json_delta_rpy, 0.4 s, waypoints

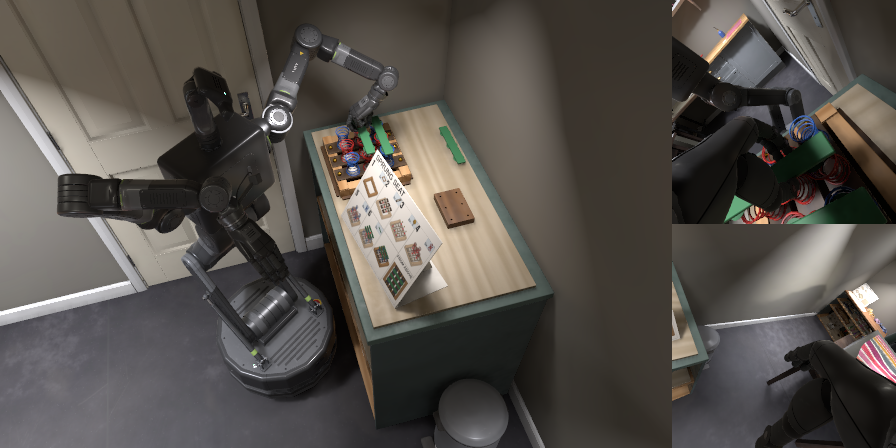R 397 -174 463, 0 0 -100, 100 0 0, 96, tips 15 -12 123, 21 106 124, 4 106 125, -13 107 122, -28 104 102. L 60 571 173, 3 -3 -100, 57 82 0, 27, tips 15 -26 124, 24 -68 125, 6 -68 125, -10 -42 56, -22 -42 51. Base. Camera 1108 -592 1607, -45 42 -79, 75 66 -8

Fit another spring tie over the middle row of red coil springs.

{"right": {"position": {"x": 0.1, "y": 0.3, "z": 0.0}, "rotation": {"roll": 0.0, "pitch": 0.1, "yaw": 0.0}}, "left": {"position": {"x": 0.8, "y": 1.2, "z": -11.8}, "grip": 0.13, "thumb": {"thumb_x": 1.4, "thumb_y": -18.0, "thumb_z": -5.0}, "index": {"index_x": -1.1, "index_y": 9.1, "index_z": -2.2}, "middle": {"middle_x": -0.7, "middle_y": 9.2, "middle_z": -3.3}, "ring": {"ring_x": -0.5, "ring_y": 0.5, "ring_z": 0.7}, "little": {"little_x": 0.4, "little_y": 0.0, "little_z": -0.1}}, "base": {"forward": -0.1, "left": 0.1, "turn_left": 0.0}}
